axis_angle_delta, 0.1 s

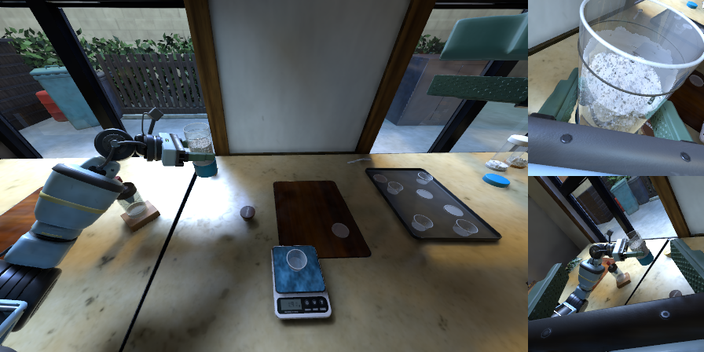R 421 -136 472, 56 83 -7, 76 -54 -36, 110. L 656 238 222, 58 -73 -35, -78 -62 1, 66. Base. Head 7 39. Camera 220 10 497, 77 9 -63, 12 -99 0

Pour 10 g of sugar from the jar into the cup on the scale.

right position: 0.2 0.0 -0.1; rotation: -0.43 0.89 -0.17 0.3
left position: 0.1 0.1 0.0; rotation: -0.40 0.92 0.00 0.1; gripper: 5.5
base: -2.9 1.2 -3.2
